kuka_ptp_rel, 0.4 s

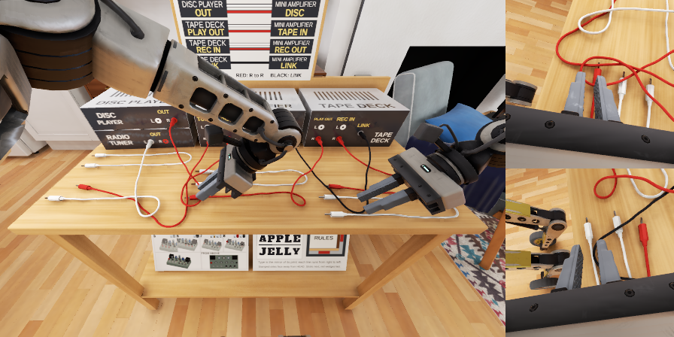R joints 112 84 -119 114 -45 63 -75, 360 -238 46, 1 74 -67, 100 -1 0, 20. L joints 117 -7 -129 87 -66 102 167, 400 100 42, -4 74 -67, 100 4 -1, 14. Torso joints 223. Base. Head -1 41. Camera 124 -1 344, 75 -1 -66, -2 -100 0

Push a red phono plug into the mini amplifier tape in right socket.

L: PTP_REL {A1 -0.76, A2 2.65, A3 -1.97, A4 5.93, A5 -1.72, A6 -3.47, A7 3.29}
